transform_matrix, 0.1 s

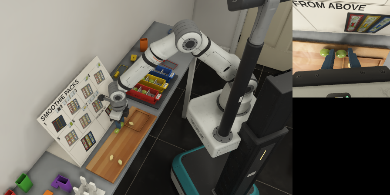R 185 550 883, 0 1 -100, 75 -66 -1, 33. Base. Camera -616 748 2003, 61 -25 -75, -38 -92 0
matrix: 0.657 0.753 -0.004 0.185 0.753 -0.657 0.005 0.550 0.001 -0.006 -1.000 0.883; gripper: 0.033
base: 0.000 0.000 0.000

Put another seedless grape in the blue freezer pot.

matrix: 0.659 0.752 -0.005 0.183 0.752 -0.659 0.006 0.548 0.001 -0.008 -1.000 0.883; gripper: 0.026
